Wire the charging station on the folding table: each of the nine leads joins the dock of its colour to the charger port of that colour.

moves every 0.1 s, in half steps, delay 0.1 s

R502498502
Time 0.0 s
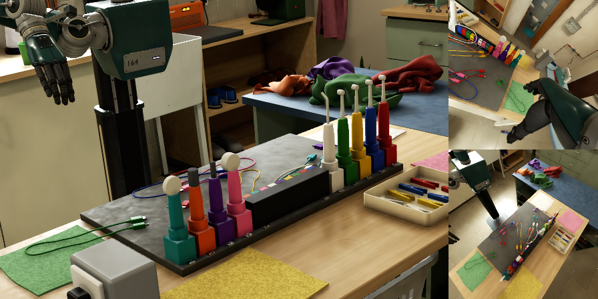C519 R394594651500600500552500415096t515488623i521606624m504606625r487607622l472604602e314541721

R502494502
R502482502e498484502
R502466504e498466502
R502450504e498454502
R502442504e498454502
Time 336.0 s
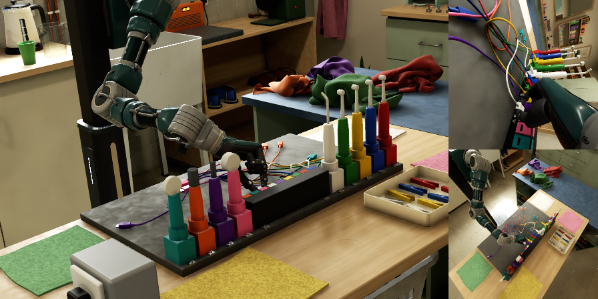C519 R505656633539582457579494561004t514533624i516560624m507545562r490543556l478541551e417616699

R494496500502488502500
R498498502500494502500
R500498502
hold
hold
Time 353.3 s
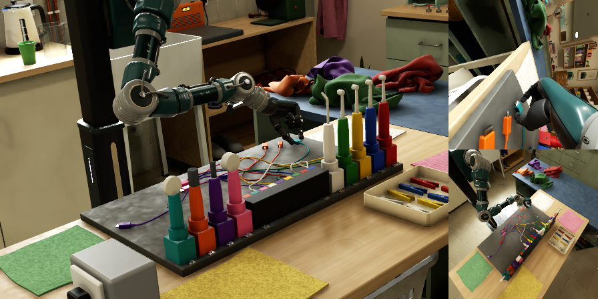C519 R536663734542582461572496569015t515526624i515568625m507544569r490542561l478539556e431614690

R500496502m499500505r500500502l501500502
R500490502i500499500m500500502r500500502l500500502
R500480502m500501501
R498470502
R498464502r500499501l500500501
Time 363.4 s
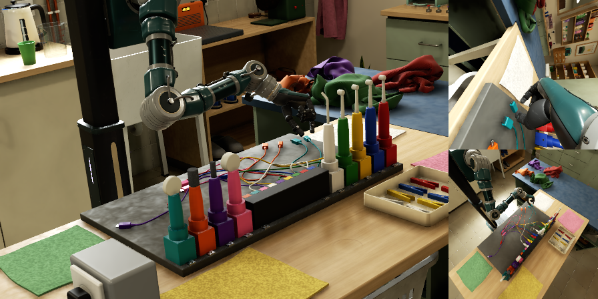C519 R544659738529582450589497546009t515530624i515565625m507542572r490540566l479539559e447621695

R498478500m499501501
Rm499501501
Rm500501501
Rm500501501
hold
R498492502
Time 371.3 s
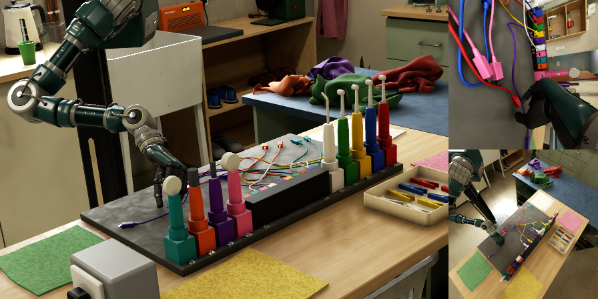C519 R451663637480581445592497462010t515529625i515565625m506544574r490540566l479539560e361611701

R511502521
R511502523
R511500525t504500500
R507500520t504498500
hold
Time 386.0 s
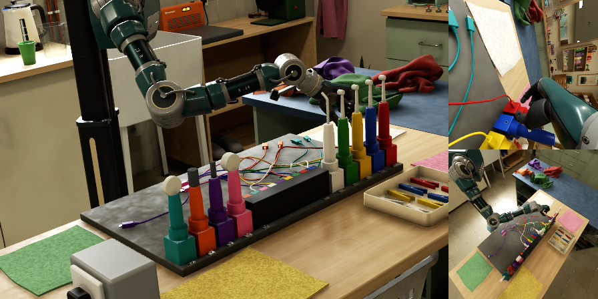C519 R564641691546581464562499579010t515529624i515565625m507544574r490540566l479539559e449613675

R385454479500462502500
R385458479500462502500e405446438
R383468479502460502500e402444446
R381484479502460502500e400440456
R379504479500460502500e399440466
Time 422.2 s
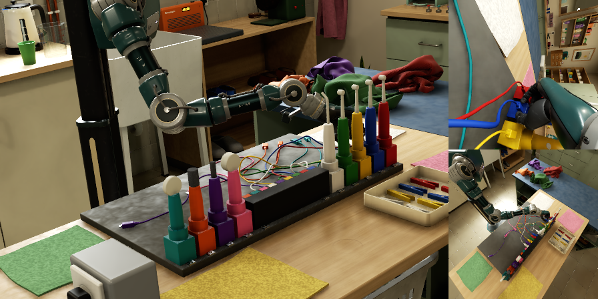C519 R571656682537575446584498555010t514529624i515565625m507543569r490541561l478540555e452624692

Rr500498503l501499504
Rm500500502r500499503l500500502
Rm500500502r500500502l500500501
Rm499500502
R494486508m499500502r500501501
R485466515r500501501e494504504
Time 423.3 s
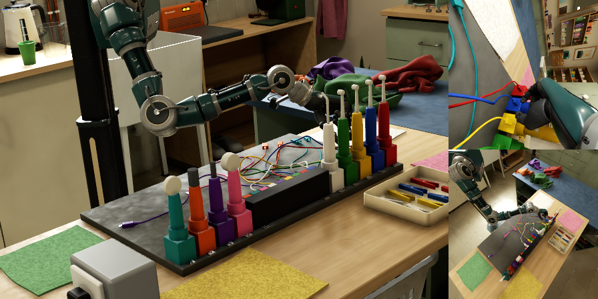C519 R560648683534581451583498555010t515529624i515565626m506544574r490540566l479539559e444624687

R388500453525496519500
R386502463517498515500e410484456
R383504473510498508500e397486469
R379504485502498504500e383486481
R376502491494500498500
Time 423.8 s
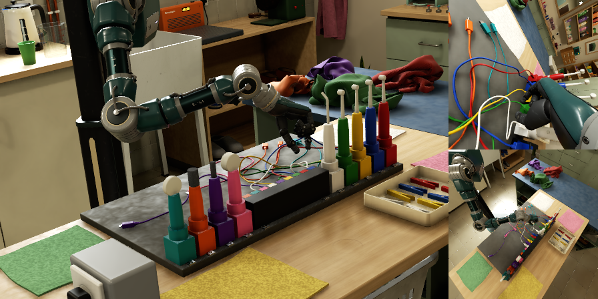C519 R532648673524592468582499557010t515529624i515565626m506544574r490540566l479539559e422620675

R374506498488500493500
R376506503484500491500
R382510505482498491500e362478538
R390514505482498489500e374476552
R410522504486500491500e396478551
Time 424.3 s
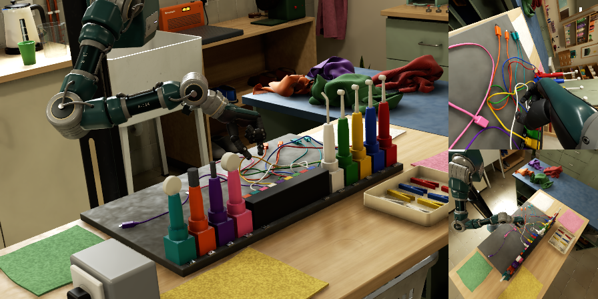C519 R501649672529587460582499558010t515529624i515565626m506544574r490540566l479539559e388615678

R438528501490500496500e430482539
R468528501494500498500e465490522
Re486496509
hold
hold
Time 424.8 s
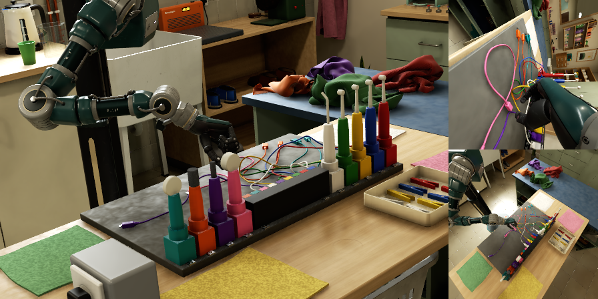C519 R487654672534582453581500558010t515529624i515565626m506544574r490540566l479539559e372612687

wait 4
R502500502
hold
hold
hold
R502514502502502498500
R502530504502504496500
R502542504502506496500
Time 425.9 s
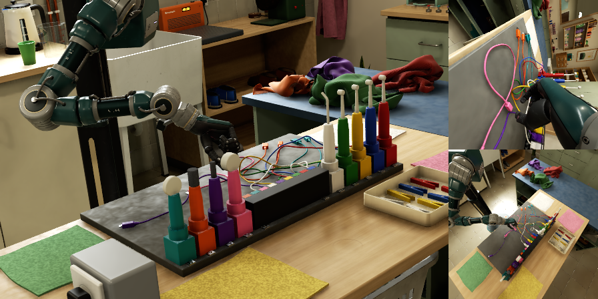C519 R488655672534582454581499558010t515529624i515565626m506544574r490540566l479539559e372612687

R500540504
R500532502502502498500
R500524502
hold
R500508502
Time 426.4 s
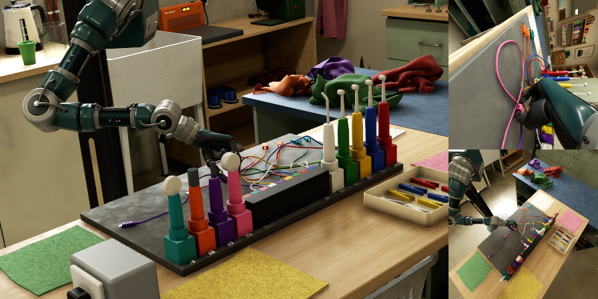C519 R488664672534582454583496556010t514529624i515565626m506544574r490540566l479539559e372615691

Rt502500501i500499500
Rt503500501
hold
Rt504499501
R502506500500504502500
R502504500500510502500
R502502500500512500500t505499501
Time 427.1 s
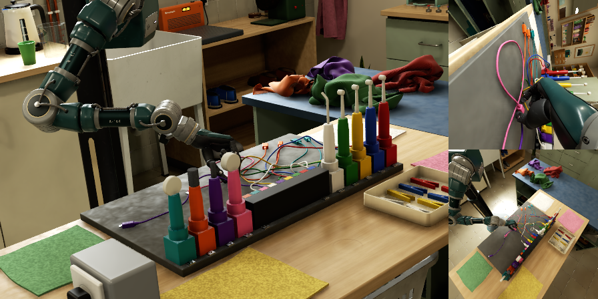C519 R488664672533582453584497554010t513530624i515565626m506544574r490540566l479539559e373616691

R502500502500510500500t505498501
hold
Rt505498500
hold
R498502502502502500500t502506500i500494500
Rt501505500
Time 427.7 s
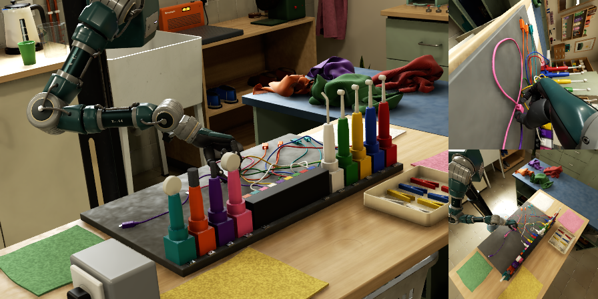C519 R488663672531582451587497549010t514529624i515565626m506544574r490540566l479539559e374619696

Rt501506500i501494500
R500502502500500500500t501507500i501494500
Rt502507500i501494500
R502502502t501504499i500496499
R502502502t502511496i501490496m500500499r500500499l500500499
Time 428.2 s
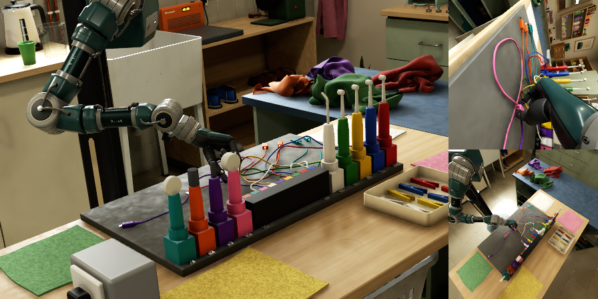C519 R488663672530582451587497549003t513533626i516558627m506544574r490540566l479539559e373619697

Rt503520493i503483493m500500497r500500497l500500497
Rt504527490i504478490l501500497
Rt504523491i504480491m500500497r500500497
Rt504524491i504478490m500500497r500500497l501501498
Rm500500497l500500498
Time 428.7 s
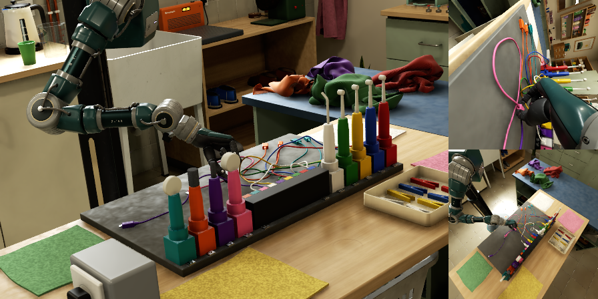C519 R488664672531582451587496549000t513535625i516556626m506544571r491540562l479539556e373619697

Rt504522492i504480491m500500497r500500497l500500498
Rt504524491i504478490m500500497r500500497l500500498
Rm500500497l500501498
R500498502m500500497r499501498l500501498
R494482504m500500497l500501498
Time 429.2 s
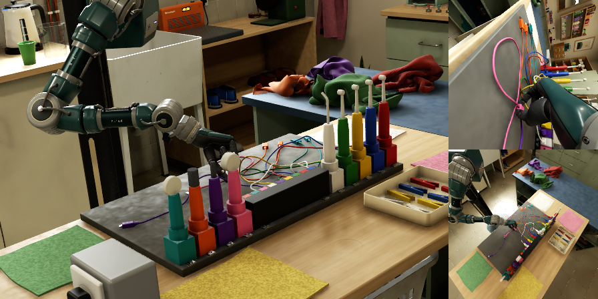C519 R488663672531582451587496549000t513535625i517556626m506544566r491540558l479540553e373619697

R486460503
R468440491t505521492i502480491m500501498r500501499l500501499e469468487
R447438478498500502500t505514495i501486494l500501499
R426450463t505512496i501488495r500501499
R414464450498500504500t504515495i502486495r500501499e429412485
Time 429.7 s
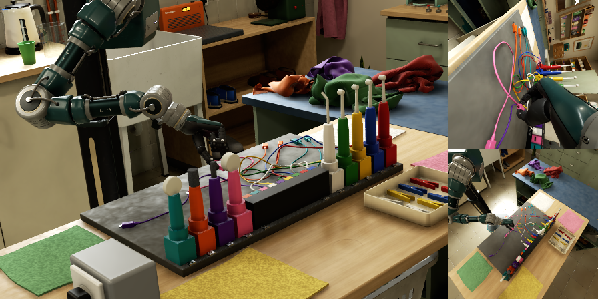C519 R480652669530582451587497549001t514534625i517557626m506545563r490542557l478542551e367613695

R415478436t503518494i502484494r500502499e440428501
R427486425t502520493i502481492e461464518
R458492408498498502500t503522492i503479491e499508512
R492494398498496502500t502515495i503485494e536540492
R529498397500494500500t501512496i502488495e560540457
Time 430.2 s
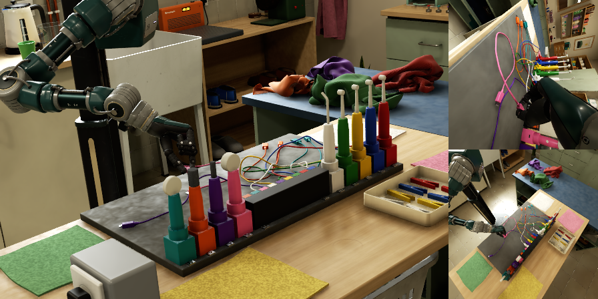C519 R463647650529582450587499550001t515535624i516557626m506545563r490543556l478542551e356601696

R548504402500494498500t501511497i502489496
R558504404500492498500
R556506408500490498500t501514496i502486495
R531514423502486496500t502516494i503484494
R502526444502482494500t502518494i503482493
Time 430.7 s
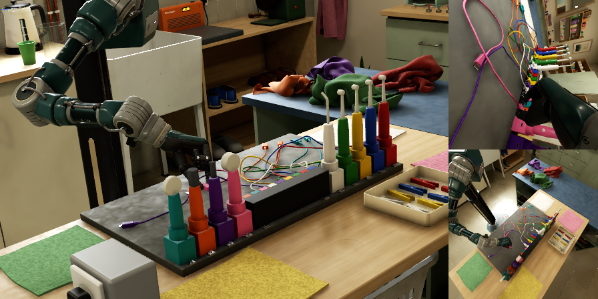C519 R475649625534582454583497556002t515534625i516557625m506545563r490543556l478542551e372606680

R494534466t503520493i504480492
R503534480500494498500t501514496i502485495
R508524490t501510497i500488496
Rt503510497
Rt505511497
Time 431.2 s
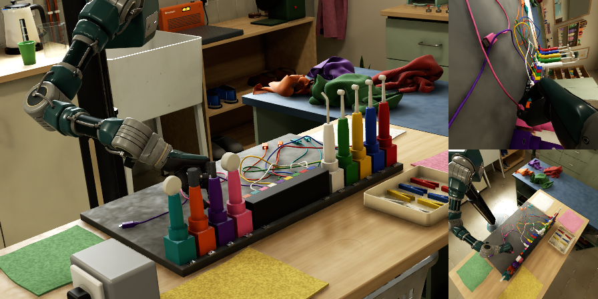C519 R476656618540581458578494562001t513535624i517557626m506545563r490543556l478542551e380608676

Rt504511497
hold
hold
R513500487496496498500
R525500471494492494500
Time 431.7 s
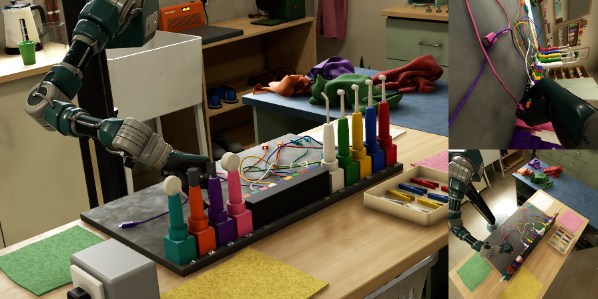C519 R476656618540581457578494562002t515534625i516557626m506545563r490543556l478542551e380608676

R532500463494492494500t501512496
R527502471496494498500
R515498485
R504498496
hold
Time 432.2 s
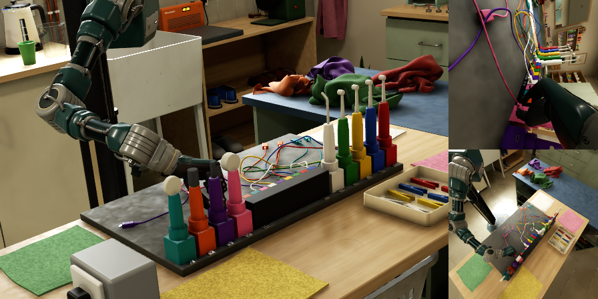C519 R482656611544579457575494566002t515534624i516557626m506545563r490543556l478542551e388609672

hold
hold
R502498500
R504498498
R506498496
R506498496
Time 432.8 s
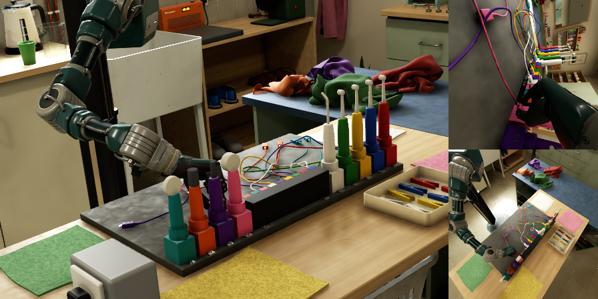C519 R482656610544579457575494566002t515534624i516557626m506545563r490543556l478542551e388609671

R504498496t500512497i502487495
R504498496
R504498496t500513496i502486494
R504498496t501516495i502485494
R504498496t501519493i502483493
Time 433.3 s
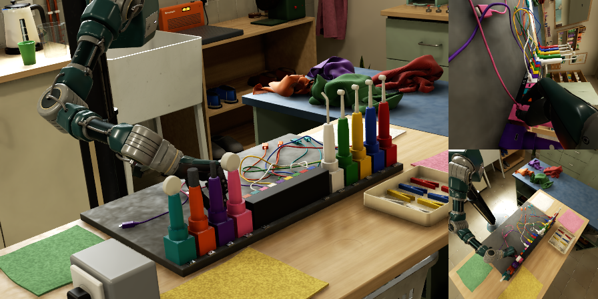C519 R483656609544579457575494566002t515534625i517556625m506545563r490543556l478542551e390609670

R504498494t501521492i503481492
Rt502523491i504479491
R504498494t502525490i503476489
hold
R506498496498500498500
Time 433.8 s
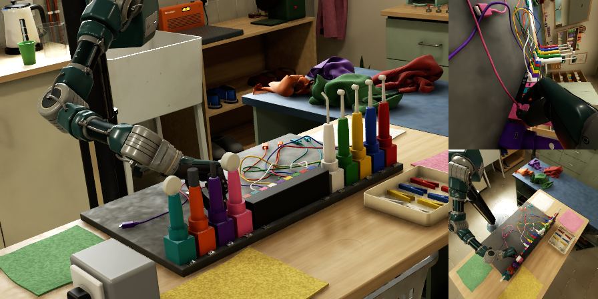C519 R483656609544579457575494566001t514535624i516556625m506545563r490543556l478542551e390609670

hold
hold
hold
R510498494t503528488i505472486
R512498493t505534483i507467481
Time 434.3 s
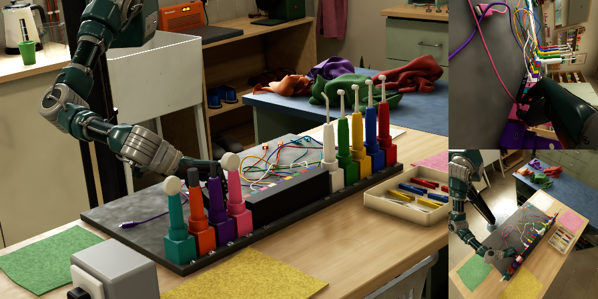C519 R483656609545579457575494566001t514535624i516556625m506545563r490543556l478542551e390609670

R514498491t505535482i507466480
R514498491
R514496491
R512496491
hold
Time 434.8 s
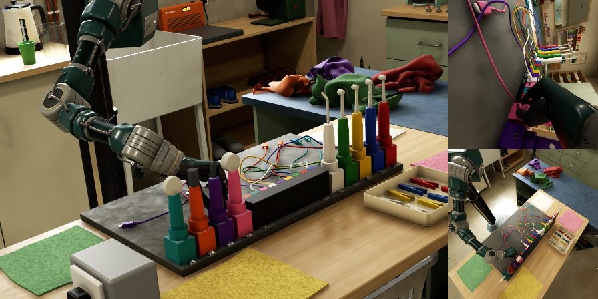C519 R484656608544579457575494566001t516535624i517556625m506545563r490543556l478542551e392609669

Rt502535483
hold
R506498496
R502498500
R500498502t500519493i503481492
Rt501500500i500499500
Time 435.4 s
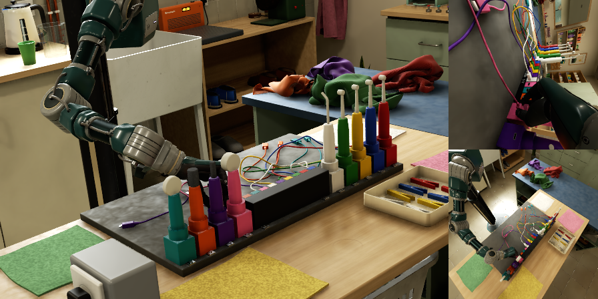C519 R484656608545579457575494566000t516535624i516556625m506545563r490543556l478542551e392609669

Rt501499500i500501500
Rt500499500i500501500
Rt500499499i500501499
Rt500498500i500502500
Rt499495500i499506500m500498503r500498504l500499503
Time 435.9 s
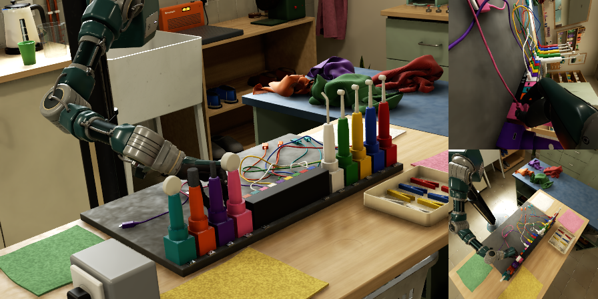C519 R485656608545578457575494566004t516532624i516559626m506545563r490543556l478542551e391609670

Rt499496500i499506500m500499504
Rt499498500i499504500m500499507r500498507l501498506
Ri500501500m500501505r500500504l500499503
Rt500501500m500500503r500500504l500500503
Rm500500502l500500502
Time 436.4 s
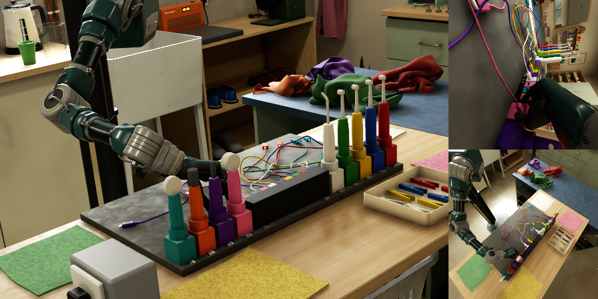C519 R485656608545578457575494566011t515528624i515565626m506544569r490541562l478540556e391609670

Rm500500502r500500502
Rm500500502r500500502
Rm500500502l501500501
R498496504m500500502r500499501
R494480510m500500502
R487462517l500499501
R483454521
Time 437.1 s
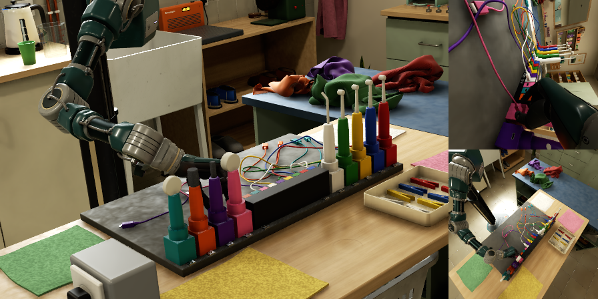C519 R484654609545578457575494566010t515529624i515565626m506543574r490540566l479540559e390609670

R483460519
R489476514
R496490506
hold
hold
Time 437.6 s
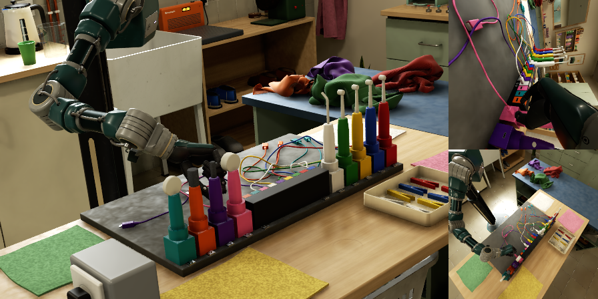C519 R481647612545578457575494566010t515529624i515565626m506543574r490540566l479539560e385607671

hold
Re495484488
Re487464477
Re483452471
Re487450471
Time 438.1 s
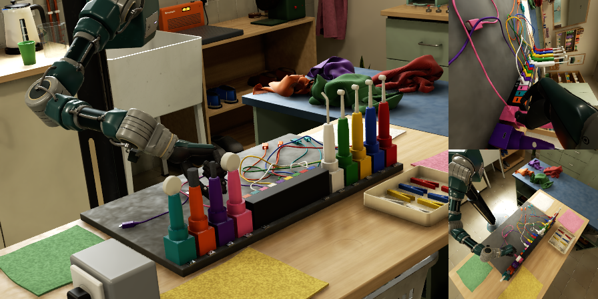C519 R481647611545578457575494566010t515529624i515565626m506543574r490540566l479539560e383603669

R500498504e491456476
Re497474486
hold
hold
hold
B499505494
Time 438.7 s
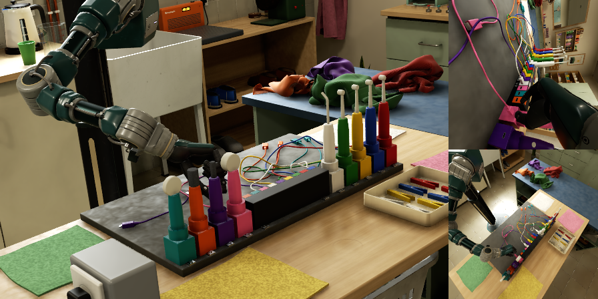C519 R481647612545578457575494566010t515529624i515565626m506543574r490540566l479539560e381595665

B498518479
B497534459
B496548442
B495554435
B495554435
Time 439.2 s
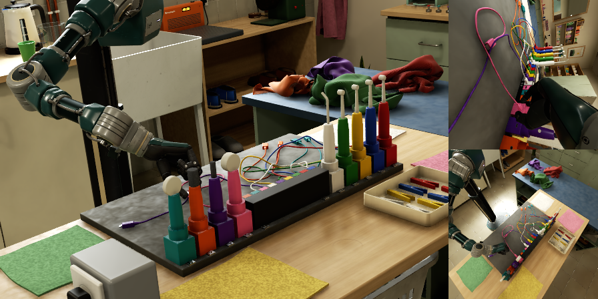C519 R463647618539578452582494557010t515529624i515565626m506543574r490540566l479539560e371594679

B496546444
B498533459
B499516480
hold
hold
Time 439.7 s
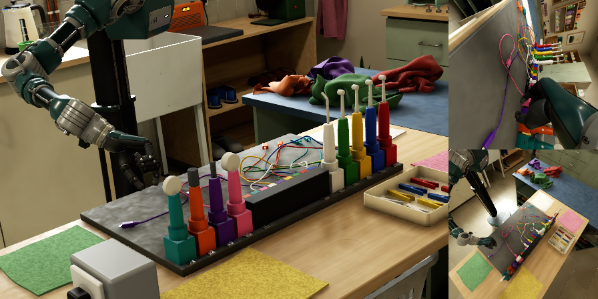C519 R441647631532578446590494544010t515529624i515565626m506543574r490540566l479539560e359595708

hold
hold
hold
hold
hold
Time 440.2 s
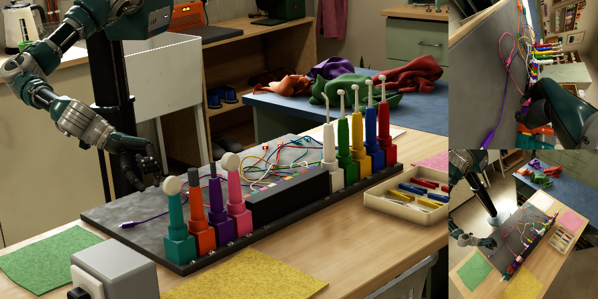C519 R442647629532578446589494544010t515529624i515565626m506543574r490540566l479539560e358595707

hold
hold
hold
R506498510500508500500t500504500i500496500
R511498521500516502500t500504499i500495499
R517500529500526502500t501515496i502484495m500500498r500500498l500501498
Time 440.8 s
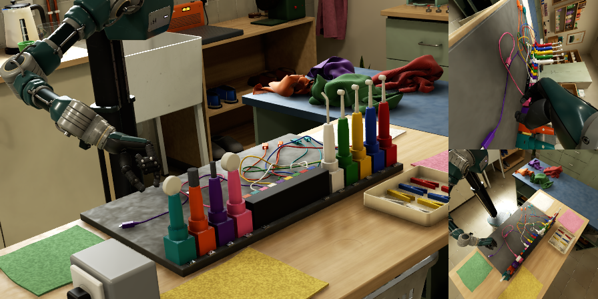C519 R442647630531578446590494543009t515530624i515564626m506543574r490540566l479539560e358594707

R521500533500532502500t499500500i500499500m500500501r499500500l501500500
R522500537500534502500t501509497i502491497m500500499r500500499l500500499e482464495
R524498539502532502500t499494502i499507502m500500501r500500501l500500501e490484502
R524498541502534500500t500503499i500497499e501534524
R526498539502538500500t499493502i498507502e514582547
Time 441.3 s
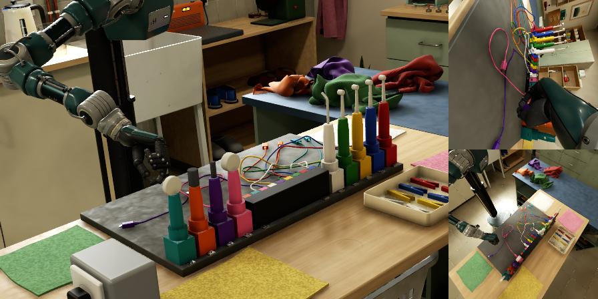C519 R446648637515579441598496519000t516539622i517553623m506544573r490540565l478539559e353588708

R526498539500540500500t500496502
R526498537500540502500t500496502
R526500537502540502500
R526500535502540502500
R524500537502538502500
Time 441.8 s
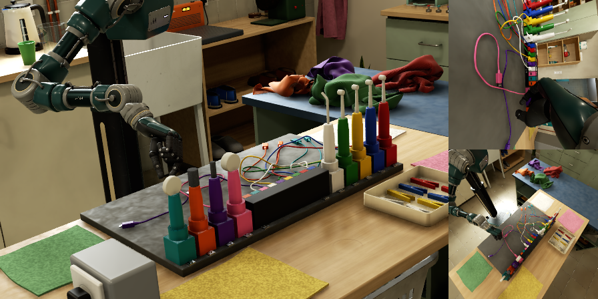C519 R452648647494580441599497486004t515533625i516560625m507544574r490540566l478539559e361611721

R524500537500538502500
R524500537500538500500
R524502537502540500500
R524502537502540500500
R524502535502538502500
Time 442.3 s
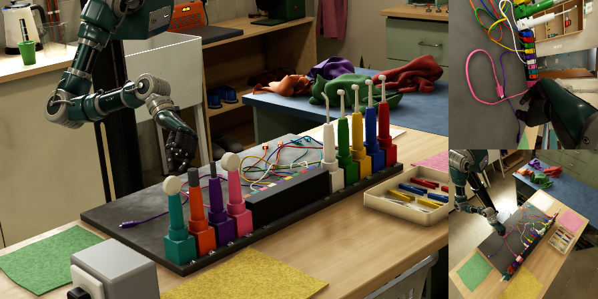C519 R457648656475581447589498454004t515533625i516560625m507544574r490540566l478539559e378628731

R523504533502536502500
R521508531502532500500
R515518525502524500500
R509526516502514500500
R502524508
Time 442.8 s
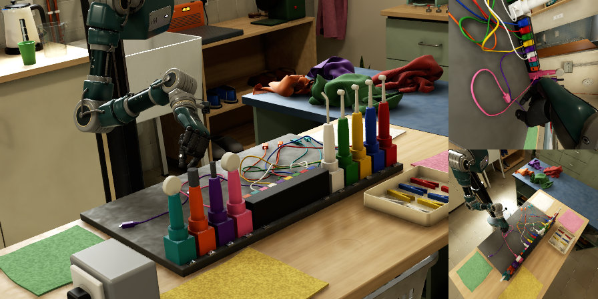C519 R462650664461582458572499431004t515533625i516560625m507544574r490540566l478539559e395636738

R500512504500502500500
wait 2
R500498502
hold
R498496502
R496496502
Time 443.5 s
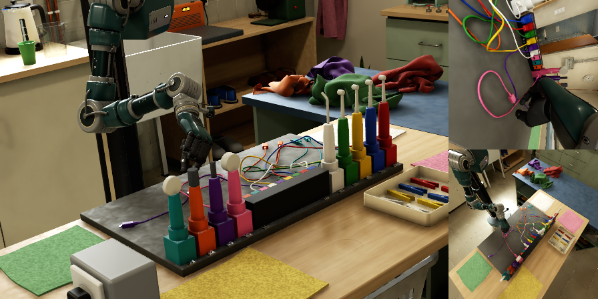C519 R463653664459582460570500428004t515533625i516560625m507544574r490540566l478539559e396636739

hold
hold
hold
R500510500496502498500
R502522500494504496500
R502528500
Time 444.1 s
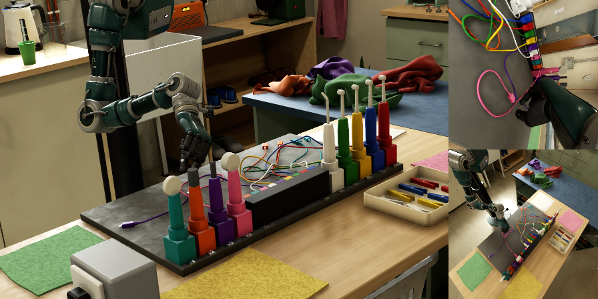C519 R462654664460582459570499428004t515533625i516560625m507544574r490540566l478539559e396636740

R504524498t500498500i500502501
R506518494
R510514490t500498500i500502500
R513508489t500496500i499504500
R513504487t500499500i500502500
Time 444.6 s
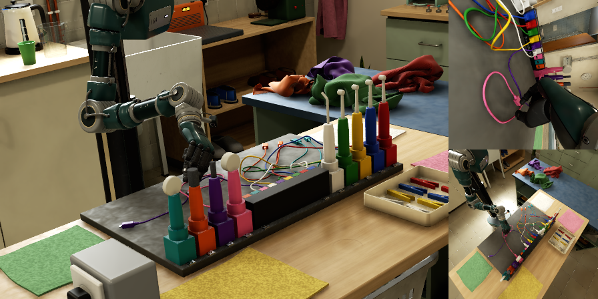C519 R464660663460582459569497427006t515532625i516562626m507544574r490540566l478539559e397637741

R513502487t500497500i499504500
R510504490t500499500i500502500
R508506494t500497500i500503500
R506508496i500502500
R502510500
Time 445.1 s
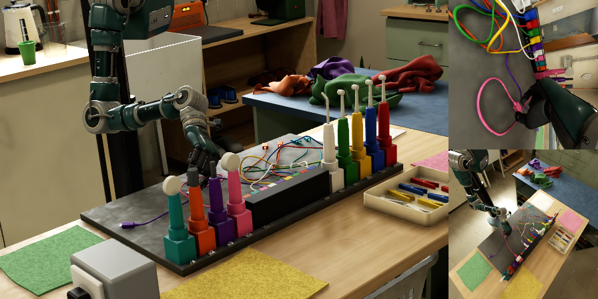C519 R467661659460582459569497427011t515528625i515565626m507544574r490540566l478539559e400637739

R500510502
R498512504
R500510502
hold
R498506502
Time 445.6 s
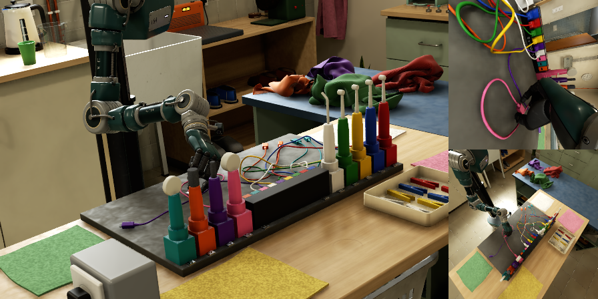C519 R468663659460582458569496427013t514527624i515566625m507544574r490540566l478539559e400637739

Rt503500500
hold
Rt504500500
R496504500500502500500
R496502500500506500500t505500500
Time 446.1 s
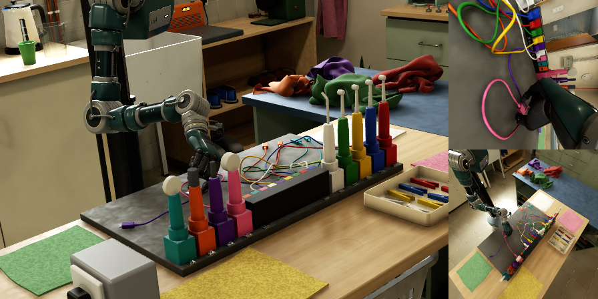C519 R468664659460582458568496427013t513527624i515566625m507544574r490540566l478539559e400637739

R498500500500508500500
R498498500500508500500
R498498500500506500500
Rt504500501
hold
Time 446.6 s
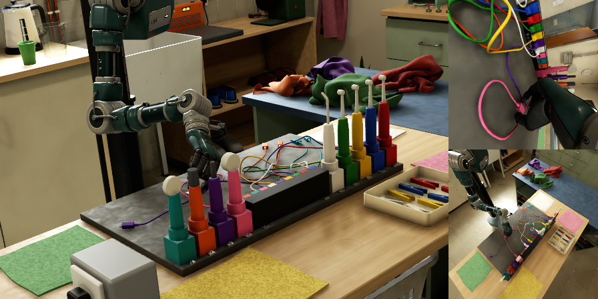C519 R467663658457582461564497424013t515527624i515566625m507544574r490540566l478539559e403637739

R500500504
Rt500505500i500495500
Rt500506500
Ri500495500
Rt500507500i500494500
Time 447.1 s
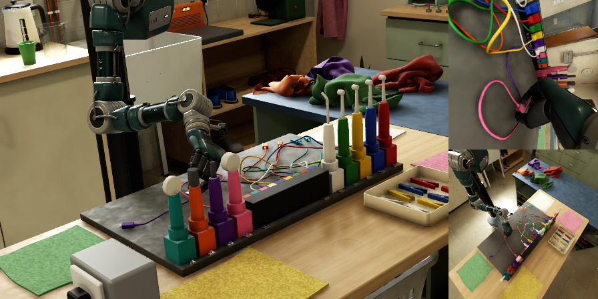C519 R467663659457582461564497423008t515530625i515563626m507544574r490540566l478539559e403637740

Rt501507499i501494500
Rt501503499i500498499
Rt502514496i502487496m500500499r500500499l501500499
Rt503523492i504478492m500500497r500500497l501500497
Rt502520494i503482494
